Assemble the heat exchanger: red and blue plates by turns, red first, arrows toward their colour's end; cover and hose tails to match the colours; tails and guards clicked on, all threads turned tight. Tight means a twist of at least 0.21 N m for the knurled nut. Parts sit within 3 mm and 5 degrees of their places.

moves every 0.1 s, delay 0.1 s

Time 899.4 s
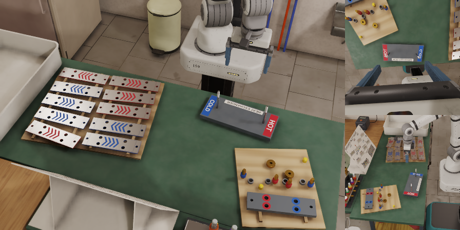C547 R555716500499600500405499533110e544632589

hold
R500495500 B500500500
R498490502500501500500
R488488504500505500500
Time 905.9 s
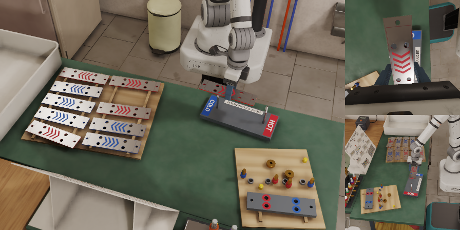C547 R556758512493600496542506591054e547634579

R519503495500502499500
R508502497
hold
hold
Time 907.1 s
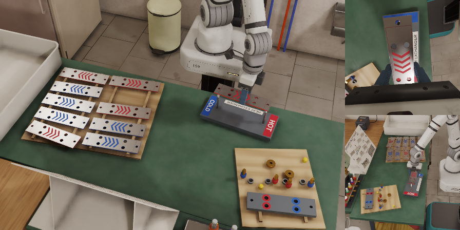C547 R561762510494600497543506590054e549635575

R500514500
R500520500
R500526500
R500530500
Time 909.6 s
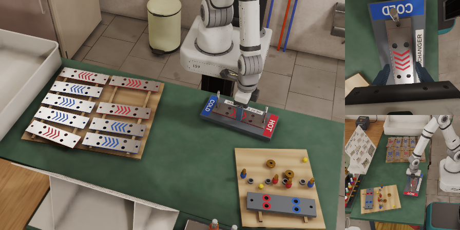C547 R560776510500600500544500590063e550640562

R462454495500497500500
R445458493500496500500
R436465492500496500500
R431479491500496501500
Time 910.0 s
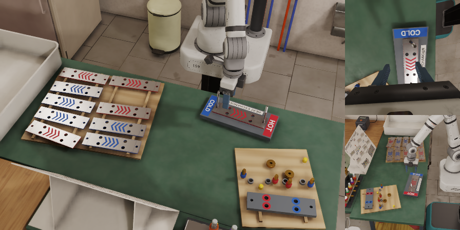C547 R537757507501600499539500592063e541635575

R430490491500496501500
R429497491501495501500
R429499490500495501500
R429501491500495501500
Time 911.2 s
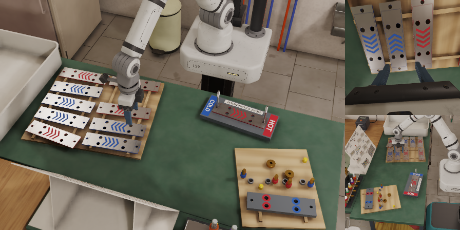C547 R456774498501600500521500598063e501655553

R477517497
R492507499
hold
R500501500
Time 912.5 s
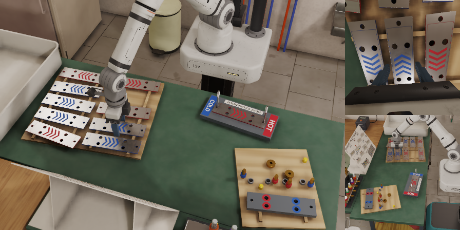C547 R450785497500600500520500598063e495662548

hold
R500500500500500500477
R500501500
hold
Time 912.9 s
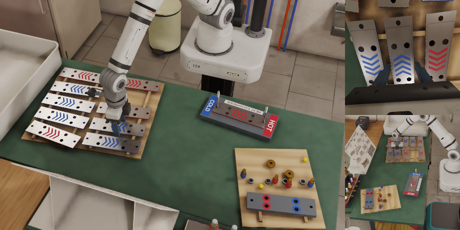C547 R450785497500600500520500598054e495662548

hold
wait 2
R500497500
R501492500
R505480501
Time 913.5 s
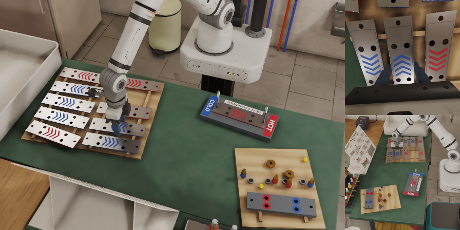C547 R450784497500600500520500598054e495661549

R513468502500501500500
R530458504500502501500
R547455506500503501500
R560459508499504501500
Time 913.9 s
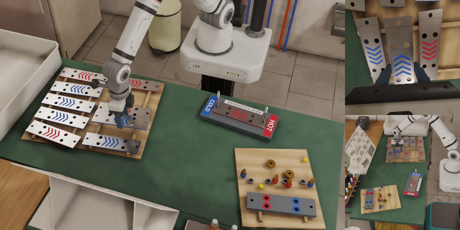C547 R458771498499600500522500598054e506650556

R566466509499504500500
R568479510500504500500
R568490509500504500500
R568498509500504500500
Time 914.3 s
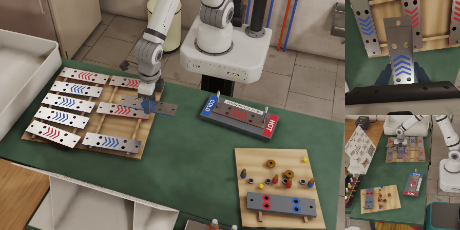C547 R488759501497600499528502596054e523640566

R568500509499504500500
R568500509499504500500
R568500509499504500500
R568500508499505500500
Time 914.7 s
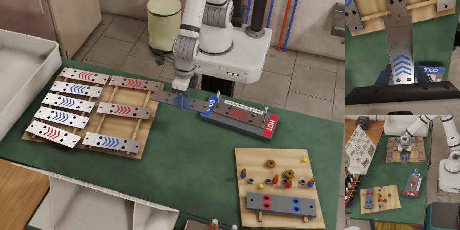C547 R513758504496600498533503594054e535636573

R568500508499505500500
R568500508500504500500
R567501509500504500500
R563501508499504500500
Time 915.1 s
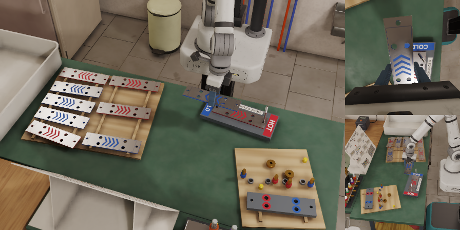C547 R544758508494600497540505592054e543635576

R555500507499503500500
R538501505500502500500
R521503502
R508503500500501499500
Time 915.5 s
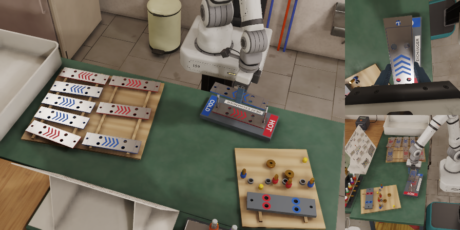C547 R560759510493600497542506590054e548635577

hold
hold
R501501500
R501503500500500501500
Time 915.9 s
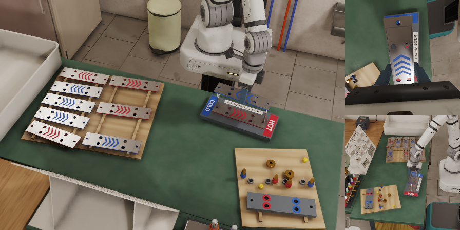C547 R561759510494600496543506590054e548635576

R501506500
R500508500
R500511500
R500514501
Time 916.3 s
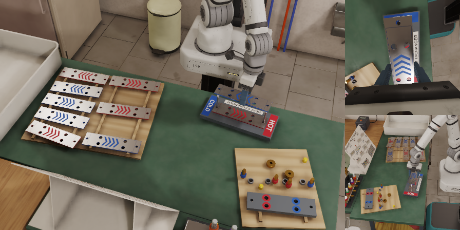C547 R561762510494600496543506590054e549636574

R500520500
R500525500
R500529500500500499500
R500529500501500498500
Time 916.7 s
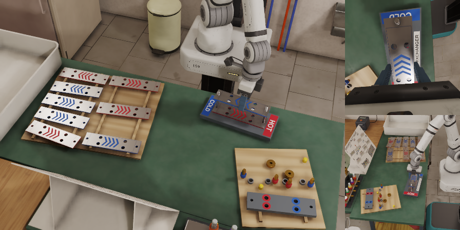C547 R561771510493600497543506590054e551639566

R500526500501500497500
R500522500501500497500
R500515500501500497500
R500507500502500497500
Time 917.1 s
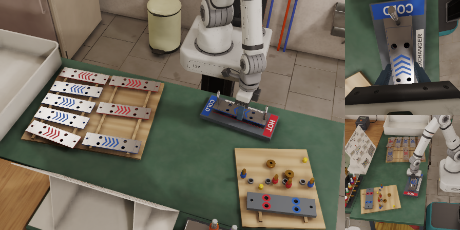C547 R561781510497600498543503590054e552643557

R500502499
hold
hold
R500501500500500500510
R500501500500500500509
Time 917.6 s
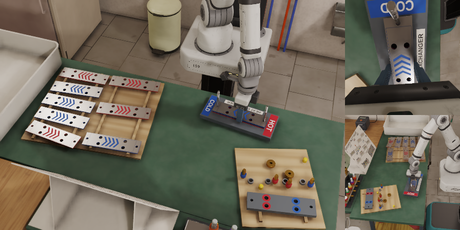C547 R561782510499600500543501590054e552643557

hold
hold
hold
hold
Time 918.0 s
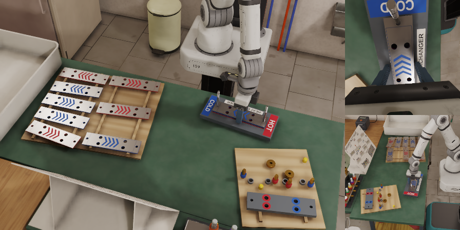C547 R561783510499600500543501590063e552643556

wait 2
R500496500
R500491500
R498480500
R494469501
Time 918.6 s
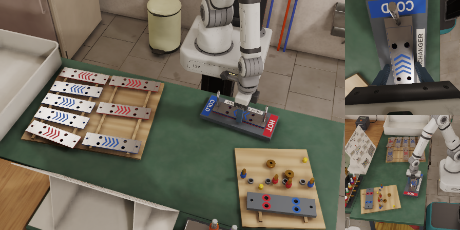C547 R561779510499600500543501590063e551641560

R480459502500498500500
R464456503500497500500
R448460503500496500500
R438467504500496500503
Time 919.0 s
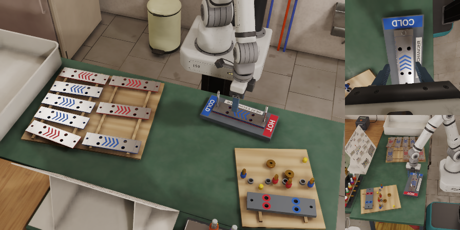C547 R551764510500600499541501591063e544635575

R433479504500495501500
R432490504500495501504
R431497503501495501500
R431500503501495501500
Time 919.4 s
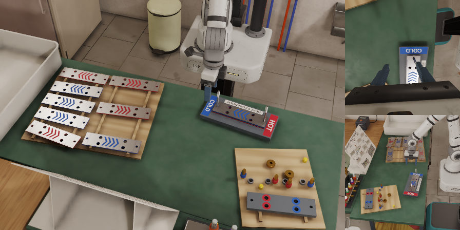C547 R524756512500600499534501594067e536634580

R431501504501495501500
R431503504500495501500
R431509504500495501500
R430518503500495501500
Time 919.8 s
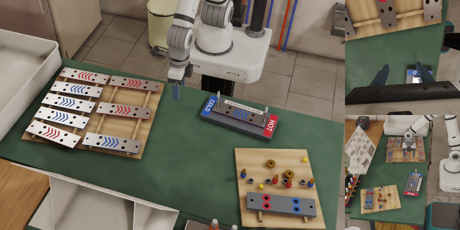C547 R496756514500600500528500596067e526636576

R430530503500495501500
R431540503500495501500
R436543504500495501500
R444539503500496501500
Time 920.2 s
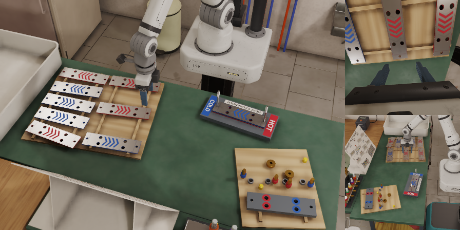C547 R468769516501600500521500598067e508645565

R461528502
R479516501500499501500
R492507501500499501500
hold
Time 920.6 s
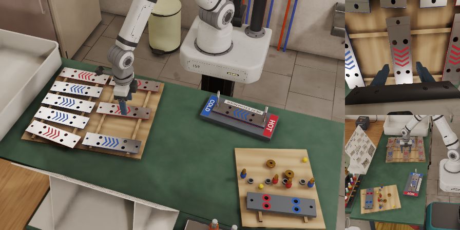C547 R454779517500600500518500598067e499650562

hold
hold
R500503499
R500506499
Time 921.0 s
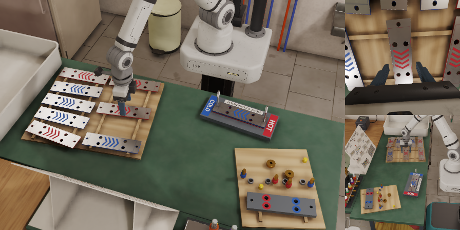C547 R454779518500600500517500598067e499651561

R500511499
R500514500501501500500
R500512500
R500506500
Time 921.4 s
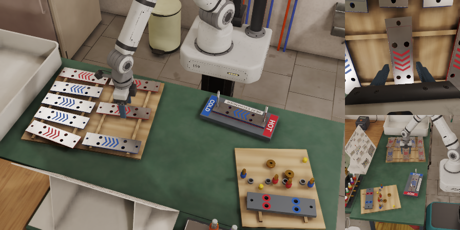C547 R454784517500600500518500598067e497653559

R500502500
hold
R500500500500500500473
hold
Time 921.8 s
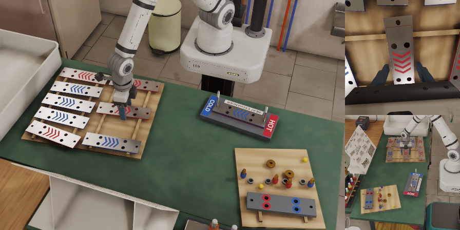C547 R454785517500600500518500598066e497654559

hold
R500500500
hold
hold
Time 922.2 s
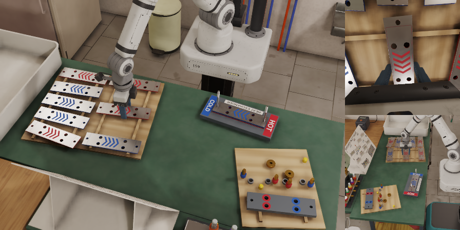C547 R454785517500600501518499598054e497654559

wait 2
R500497500
R501492500
R505481500
R512470500499501500500
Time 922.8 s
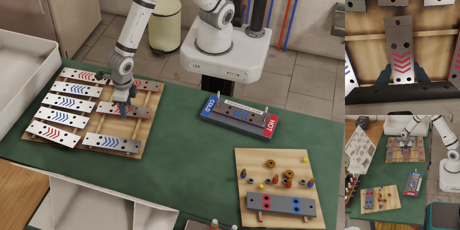C547 R455780517500600500518500598054e498652560

R527460499499502501500
R544457498500503501500
R557459497500504501500
R563466496499504500500
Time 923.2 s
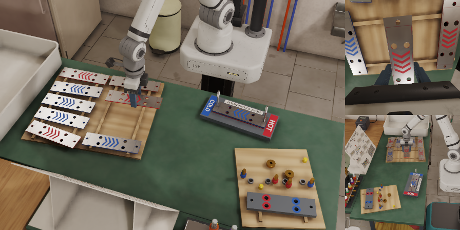C547 R474763516498600499523501597054e514641569

R566478497499504500500
R567489497500505500500
R567496496500505500500
R566499495499505500500
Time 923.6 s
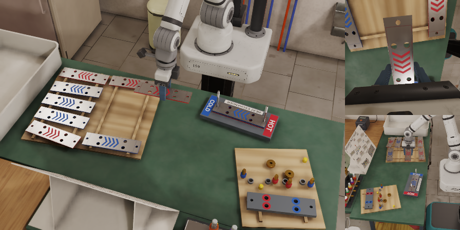C547 R501758514496600499529502596054e529635576

R566500496499504500500
R567501497499504500500
R567501496499505500500
R567500495499505500500
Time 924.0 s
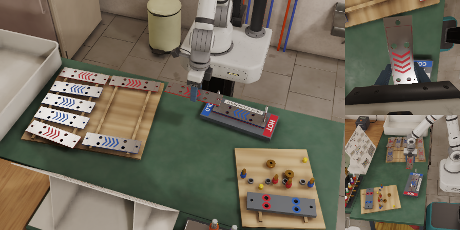C547 R528758512495600498536504593054e538634579

R566500496500505500500
R565500496500504500500
R561501496499504499500
R553501497499504499500
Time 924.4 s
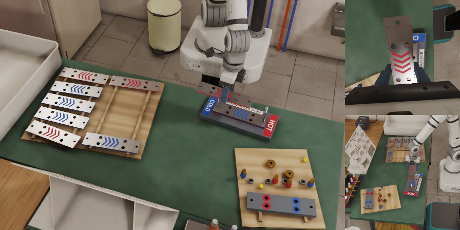C547 R551758510494600497541505591054e545634578

R536502498
R520503498500501500500
R508503499
R503501499
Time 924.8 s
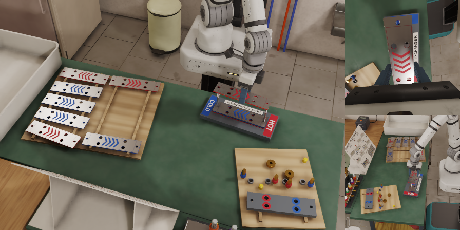C547 R561759510494600497543505590054e549635576

hold
hold
R499501500
R499502500
R500505500
